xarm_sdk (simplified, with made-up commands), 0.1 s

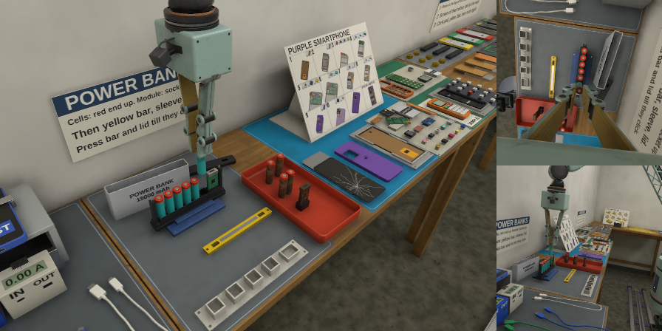R 767 419 174, -1 1 -100, 100 -1 -1, 16. Camera 249 767 597, 58 -54 -61, -67 -74 3
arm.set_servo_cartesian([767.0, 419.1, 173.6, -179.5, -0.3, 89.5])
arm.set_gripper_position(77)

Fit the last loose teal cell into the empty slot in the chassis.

arm.set_servo_cartesian([767.3, 418.9, 172.6, -180.1, -0.2, 89.5])
arm.set_gripper_position(0)
